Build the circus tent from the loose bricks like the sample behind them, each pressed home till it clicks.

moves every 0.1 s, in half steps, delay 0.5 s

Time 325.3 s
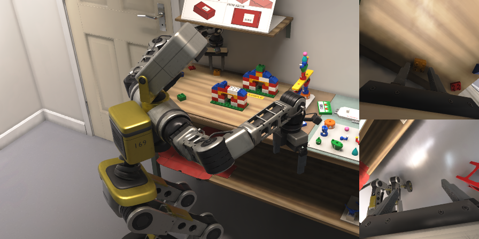C533 R569729530500600500544500410110e510686490 L528761751500600500402500522046e462713725

hold
L499500498
L497490492500496500500
L492478484500492500500
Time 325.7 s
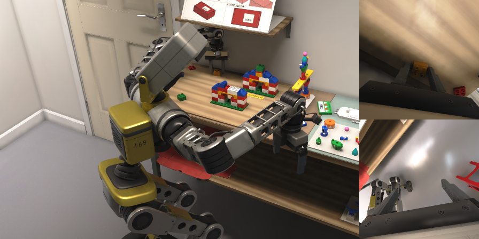C533 R569729530500600500544500410110e510686490 L528763751500600500402500522031e462714725

L483474461500484500500
L473478437500474500500e454488510
L467482419500466500500
L463486410497462499500
L460488405497462499500
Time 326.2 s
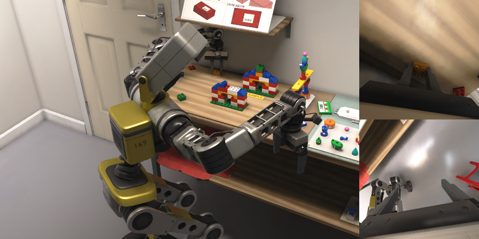C533 R569729530500600500545500410110e510686490 L528761749500600500402500519031e460713725

L460488405498462501500
L464484404498460501500
L470478410498460501500
L482470422498464501500
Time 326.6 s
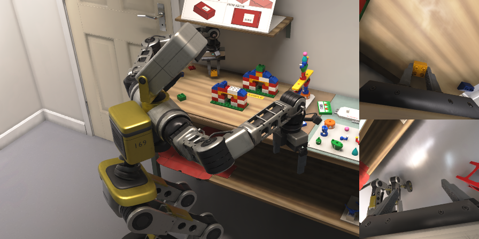C533 R569729530500600500545500410110e510686490 L521757733500600500400500495031e449711727

L497462431498466501500
L515448437498466501500e535464492
L529436440500466500500e551456487
L542436443500466500500
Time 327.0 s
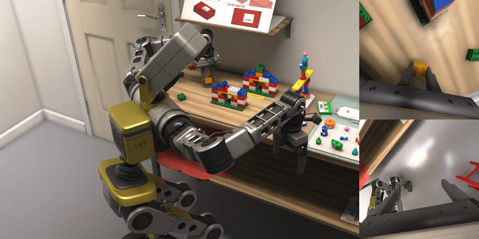C533 R569729530500600500544500410110e510686490 L513753712500600500406500466031e443711727

L551446445500466500500
L560464444500464500500
L564480444500464500500
L564498448500470500500
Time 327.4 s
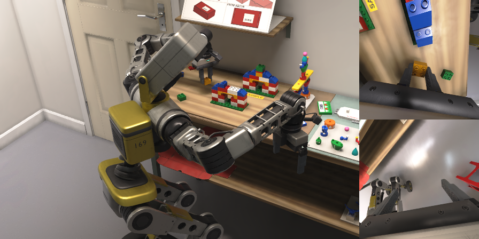C533 R569729530500600500544500410110e510686490 L515742698500600500418500443031e451704726

L561510455499478498500
L545516470499488498500
L526518484
L507520496
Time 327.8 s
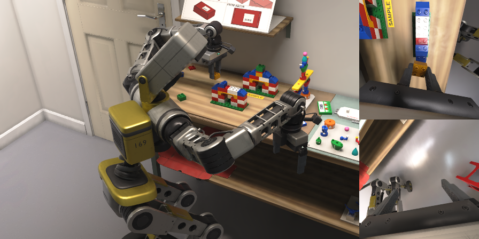C533 R569729530500600500544500410110e510686490 L528733686499600500436500423031e467697719

L497524502500500500500
L495516503
hold
hold
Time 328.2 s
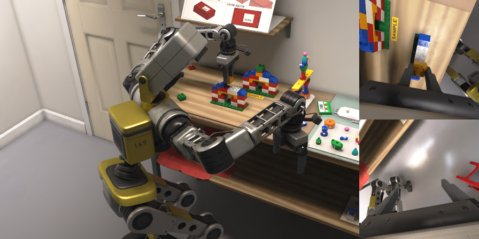C533 R569729530500600500545500410110e510686490 L538736679500600500444500417031e477696714

hold
hold
hold
hold
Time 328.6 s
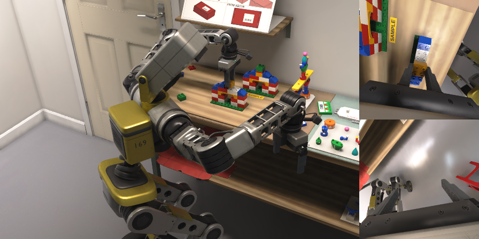C533 R569729530500600500544500410110e510686490 L537739679500600500444500417031e476698715

L497502502
L495504503
L497508502e494496501
L500508500
L498506501
L495504503
L497508502
L500508500
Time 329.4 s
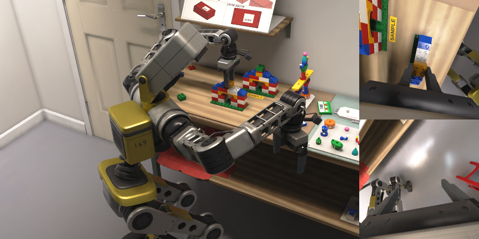C533 R569729530500600500545500410110e510686490 L537740679500600500444500417031e476698716

L502506499
L502504499500500500510
hold
hold
